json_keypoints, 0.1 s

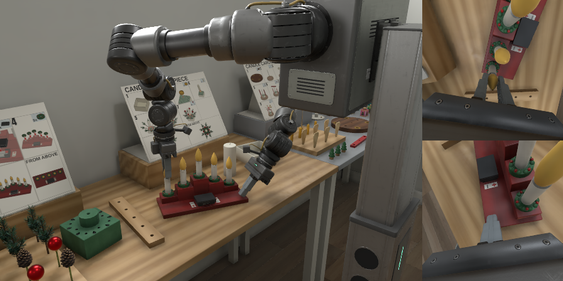R 326 55 812, 29 55 -78, 88 -48 0, 0. L 507 238 902, 0 0 -100, -89 46 0, 21. Base. Camera -339 942 1432, 63 -69 -36, -74 -67 -2
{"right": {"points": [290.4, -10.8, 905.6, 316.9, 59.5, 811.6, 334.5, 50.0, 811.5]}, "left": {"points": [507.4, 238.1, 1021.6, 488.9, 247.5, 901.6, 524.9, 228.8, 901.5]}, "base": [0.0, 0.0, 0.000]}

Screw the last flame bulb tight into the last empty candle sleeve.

{"right": {"points": [290.9, -10.8, 902.2, 317.0, 58.9, 807.5, 334.7, 49.3, 807.4]}, "left": {"points": [508.2, 238.9, 1020.4, 483.0, 251.8, 900.5, 532.3, 226.1, 900.3]}}
